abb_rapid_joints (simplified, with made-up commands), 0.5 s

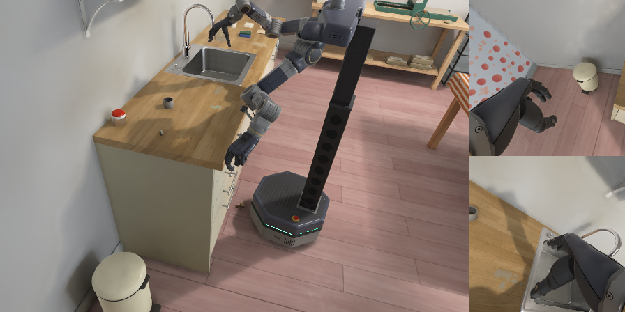R joints 2 77 -54 75 32 -98 50, 592 12 1184, 0 0 -100, 100 0 0, 96, tips 15 -12 123, 21 106 124, 4 106 125, -13 107 122, -28 104 102. L joints 51 53 61 83 -18 -86 -51, 169 720 1026, 0 -1 -100, -47 -88 1, 38, tips 15 -21 124, 24 -73 126, 6 -73 125, -10 -40 66, -22 -39 59. Torso joints 696. Camera -134 1570 1805, 27 -72 -64, -91 -40 7
T_ROB_R: MoveAbsJ [2.4,76.6,-53.6,74.9,32.3,-98.4,50.2], v10, fine, tool0;
T_ROB_R: g_MoveTo 96.0;
T_ROB_R: Set_thumb [14.9,-12.0,123.1];
T_ROB_R: Set_index [21.1,105.6,124.2];
T_ROB_R: Set_middle [3.9,106.3,125.3];
T_ROB_R: Set_ring [-12.6,106.7,121.6];
T_ROB_R: Set_little [-28.2,104.3,102.2];
T_ROB_L: MoveAbsJ [51.5,53.2,60.7,82.5,-17.6,-85.7,-51.1], v10, fine, tool0;
T_ROB_L: g_MoveTo 37.6;
T_ROB_L: Set_thumb [14.8,-20.7,124.2];
T_ROB_L: Set_index [23.8,-73.3,125.5];
T_ROB_L: Set_middle [6.4,-73.1,125.1];
T_ROB_L: Set_ring [-10.1,-40.4,65.6];
T_ROB_L: Set_little [-21.5,-39.0,59.3];
Set_torso [695.9];

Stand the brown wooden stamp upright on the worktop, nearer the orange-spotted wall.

T_ROB_R: MoveAbsJ [4.3,74.4,-53.5,80.2,32.8,-99.6,49.9], v50, fine, tool0;
T_ROB_L: MoveAbsJ [51.4,53.1,60.7,82.7,-17.5,-85.7,-51.2], v10, fine, tool0;
T_ROB_L: g_MoveTo 37.8;
T_ROB_L: Set_thumb [15.0,-20.5,124.2];
T_ROB_L: Set_middle [6.4,-73.2,125.1];
T_ROB_L: Set_ring [-10.1,-40.5,65.7];
T_ROB_L: Set_little [-21.3,-38.9,59.4];
